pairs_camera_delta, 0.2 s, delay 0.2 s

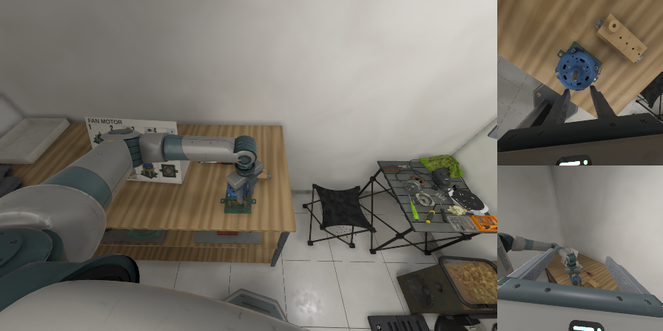R 407 -30 293, -80 -42 43, 59 -42 69, 128. L -12 121 774, -1 64 77, 73 -52 44, 50. Base. Head 16 51. Camera 1644, 0 -63 -77

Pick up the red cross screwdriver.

R: position x=+0 y=+0 z=+0 rotation rx=+0.0 ry=+0.1 rz=-0.1 | L: position x=-3 y=-34 z=-36 rotation rx=-0.1 ry=-0.7 rz=-0.7 | head pan=+0.1 tilt=+0.0
